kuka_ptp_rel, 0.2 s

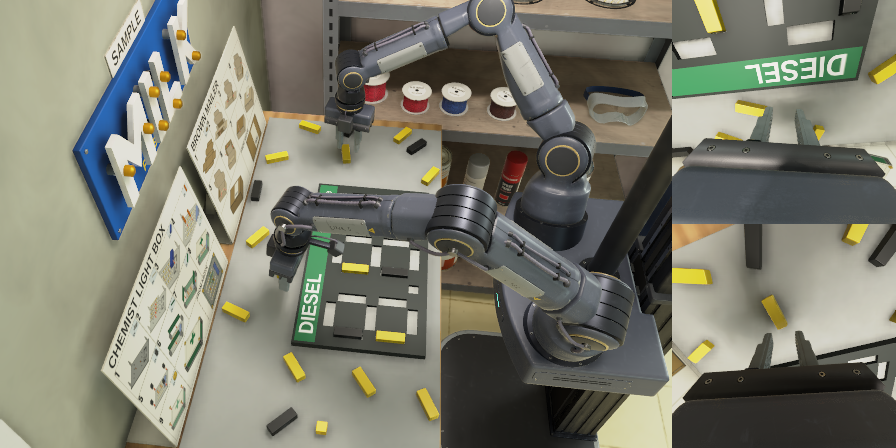R joints 20 39 19 80 -35 65 -68, 543 -306 955, 1 0 -100, -98 20 -1, 32. L joints -15 54 -5 63 -18 61 8, 627 106 955, 11 -2 -99, 19 98 0, 32. Torso joints 536. Base. Camera 452 813 2008, 7 -63 -77, -99 -11 1

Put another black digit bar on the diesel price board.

R: PTP_REL {A1 4.27, A2 0.48, A3 -0.87, A4 -4.50, A5 1.49, A6 1.36, A7 -4.24}
L: PTP_REL {A1 3.80, A2 4.90, A3 1.36, A4 -11.36, A5 0.24, A6 3.84, A7 -7.48}
